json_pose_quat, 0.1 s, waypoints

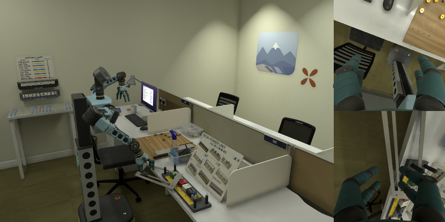R 228 -506 830, 40 -4 -91, 90 22 38, 40, tips 19 -29 131, 19 27 130, -19 27 130, -19 -27 130. L 309 322 1127, 0 1 -100, 34 -94 -1, 112, tips 19 66 131, 19 -66 131, -19 -66 131, -19 66 131. Base. Camera -272 -1890 1672, 40 87 -28, 90 -43 -2
{"right": {"position": [0.228, -0.506, 0.830], "rotation": [0.174, 0.613, 0.763, 0.111], "gripper": 0.040, "thumb": [0.019, -0.029, 0.131], "index": [0.019, 0.027, 0.130], "middle": [-0.019, 0.027, 0.130], "ring": [-0.019, -0.027, 0.130]}, "left": {"position": [0.309, 0.322, 1.127], "rotation": [0.003, -0.985, -0.174, -0.001], "gripper": 0.112, "thumb": [0.019, 0.066, 0.131], "index": [0.019, -0.066, 0.131], "middle": [-0.019, -0.066, 0.131], "ring": [-0.019, 0.066, 0.131]}, "base": [0.000, 0.000, 0.000]}

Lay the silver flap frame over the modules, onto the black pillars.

{"right": {"position": [0.224, -0.467, 0.797], "rotation": [0.234, 0.566, 0.773, 0.169], "gripper": 0.048, "thumb": [0.019, -0.032, 0.131], "index": [0.019, 0.033, 0.131], "middle": [-0.019, 0.032, 0.131], "ring": [-0.019, -0.033, 0.131]}, "left": {"position": [0.310, 0.321, 1.127], "rotation": [0.002, -0.985, -0.174, -0.001]}, "base": [0.000, 0.000, -0.001]}
